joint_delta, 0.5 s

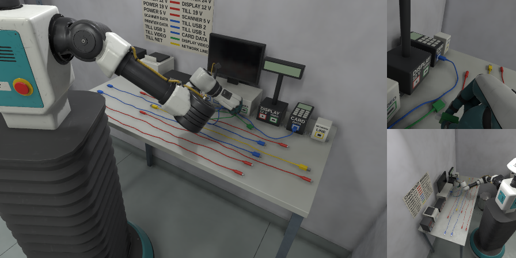R joints -18 56 100 5 -90 140, 311 -638 85, 31 -31 -90, -49 -86 13, 0, tips 14 36 124, 16 55 126, 7 45 63, -10 41 57, -22 41 51. Torso joints 433. Base. Camera -674 -466 695, 81 1 -59, 3 -100 3

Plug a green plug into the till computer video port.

R562474505482346566500t504522491i504478490m500500500r500501499l501499500 B500500500
